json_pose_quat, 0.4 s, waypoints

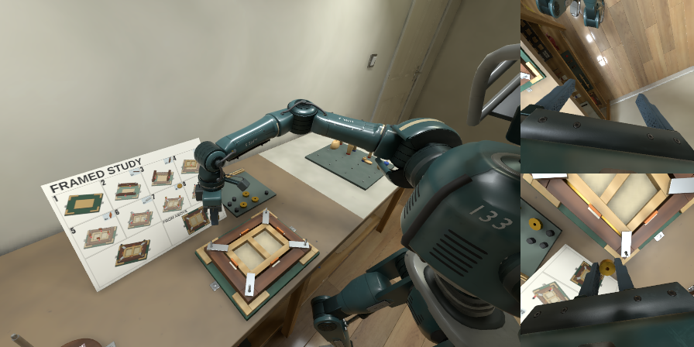R 571 -197 926, 0 -1 -100, -11 99 -1, 27. L 349 290 1057, 0 0 -100, 0 100 0, 110. Base. Camera 482 296 1432, -6 -82 -57, -100 3 6
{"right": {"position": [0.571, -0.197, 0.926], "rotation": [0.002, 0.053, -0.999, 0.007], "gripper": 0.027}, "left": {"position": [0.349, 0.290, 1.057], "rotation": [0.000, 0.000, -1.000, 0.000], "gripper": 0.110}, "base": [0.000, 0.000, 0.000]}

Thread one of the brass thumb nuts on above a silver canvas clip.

{"right": {"position": [0.579, -0.157, 0.901], "rotation": [0.002, 0.189, -0.982, 0.008], "gripper": 0.015}}
